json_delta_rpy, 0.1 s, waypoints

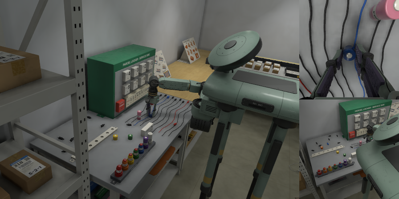R 635 -201 31, 0 -1 -100, 100 0 0, 28. Base. Camera -9 1142 857, 40 -81 -43, -88 -48 8

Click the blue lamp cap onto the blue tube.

{"arm": {"position": {"x": -1.1, "y": 3.0, "z": 20.0}, "rotation": {"roll": 0.3, "pitch": 0.3, "yaw": 0.0}, "grip": 0.16}, "base": {"forward": 0.2, "left": 0.5, "turn_left": 0.0}}
